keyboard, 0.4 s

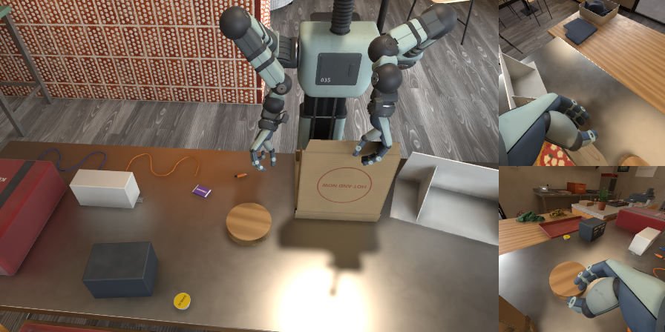R 29 834 832, 36 76 -54, -92 18 -36, 20, tips 12 23 104, 20 56 105, 6 55 105, -8 33 56. L 265 661 683, -66 71 -23, -74 -59 31, 20, tips 13 -23 104, 18 -56 105, 3 -56 105, -11 -56 102. Base. Camera 1016, -3 71 71, 100 4 0

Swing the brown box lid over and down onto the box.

R> x1 L> s1 B -18 1 -0.1
